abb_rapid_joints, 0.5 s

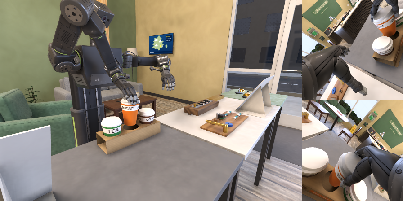R joints 130 8 -131 142 56 -78 150, 391 -59 190, 21 -2 -98, 96 -19 21, 81, tips 12 -8 103, 18 90 104, 3 89 106, -10 86 103, -24 86 87. L joints 79 79 -79 135 75 -48 20, 427 190 216, 11 -10 -99, -74 66 -14, 81, tips 13 22 97, 18 -101 97, 3 -101 98, -10 -101 95, -23 -98 78. Torso joints 741. Base. Camera 900 -551 387, -60 76 -26, 79 62 0
T_ROB_R: MoveAbsJ [130.1,8.1,-130.7,142.3,56.4,-77.8,150.1], vmax, fine, tool0;
T_ROB_R: g_MoveTo 80.6;
T_ROB_R: Set_thumb [12.0,-8.0,103.5];
T_ROB_R: Set_index [17.7,89.8,103.9];
T_ROB_R: Set_middle [3.3,89.3,105.5];
T_ROB_R: Set_ring [-10.4,85.9,102.9];
T_ROB_R: Set_little [-23.6,85.5,87.1];
T_ROB_L: MoveAbsJ [78.9,78.6,-78.7,135.4,74.8,-48.5,19.8], vmax, fine, tool0;
T_ROB_L: g_MoveTo 80.6;
T_ROB_L: Set_thumb [13.0,21.9,97.2];
T_ROB_L: Set_index [17.7,-100.8,97.0];
T_ROB_L: Set_middle [2.9,-101.2,98.3];
T_ROB_L: Set_ring [-10.5,-101.4,95.3];
T_ROB_L: Set_little [-23.4,-97.8,78.1];
Set_torso [741.1];
Set_base [0.0,0.0,0.0];

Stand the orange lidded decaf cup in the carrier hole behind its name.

T_ROB_R: MoveAbsJ [124.7,5.0,-133.3,141.0,51.6,-80.1,154.5], vmax, fine, tool0;
T_ROB_R: g_MoveTo 70.0;
T_ROB_R: Set_thumb [11.3,22.9,105.8];
T_ROB_R: Set_index [15.4,69.0,107.8];
T_ROB_R: Set_middle [5.0,77.2,105.8];
T_ROB_R: Set_ring [-8.8,80.1,104.0];
T_ROB_R: Set_little [-23.5,85.6,87.4];
T_ROB_L: MoveAbsJ [78.9,78.6,-78.7,135.3,74.8,-48.4,19.7], vmax, fine, tool0;
T_ROB_L: Set_thumb [12.8,21.4,96.9];
T_ROB_L: Set_middle [2.9,-101.1,98.4];
T_ROB_L: Set_ring [-10.5,-101.5,95.3];
T_ROB_L: Set_little [-23.3,-97.9,78.1];
